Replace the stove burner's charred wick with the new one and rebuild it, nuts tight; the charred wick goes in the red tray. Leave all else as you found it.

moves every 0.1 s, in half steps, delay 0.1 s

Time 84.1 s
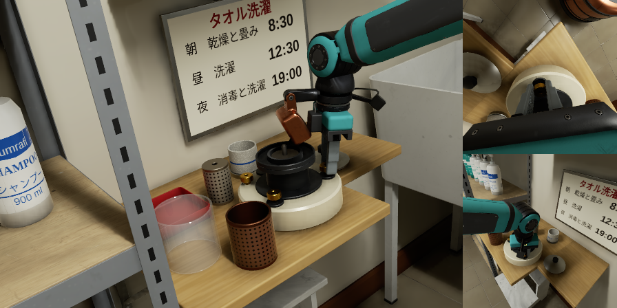C524 R533615471486599497521500402023

R497498501500390500500
R499498502500432500500
R500498500500494500510
R500498497500556500508
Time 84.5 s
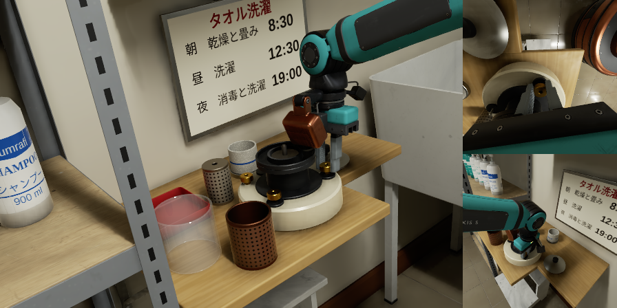C524 R533615471491599490575500434023

R503498495500600500500
R504496493501622501500
R503496495502626501500
R502496494502626501500
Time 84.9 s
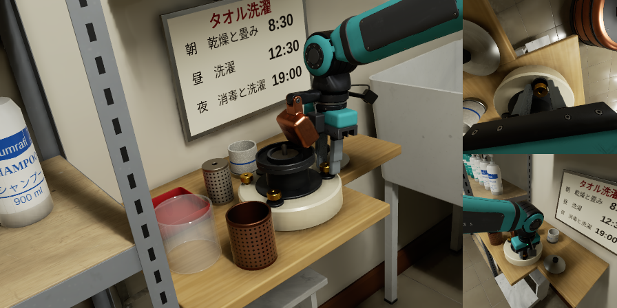C524 R533615471488599495539500408031

R501498496500624500500
R500498494500622502500
R499498494500614502500
R499498496501580502500
